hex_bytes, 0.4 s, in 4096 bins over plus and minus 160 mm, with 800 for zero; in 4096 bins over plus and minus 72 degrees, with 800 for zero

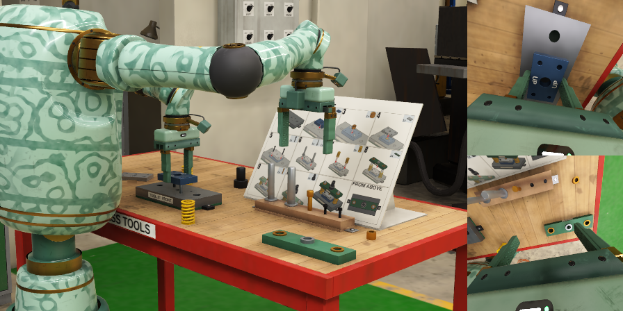R 149 245 1485, -1 100 0, 69 1 -73, 110. L -141 375 1783, -1 100 0, -73 0 -69, 56. Base. Camera 439, 0 18 98, 100 0 0

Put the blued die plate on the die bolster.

80080080080080080000080B8068FB80080080096D800800800
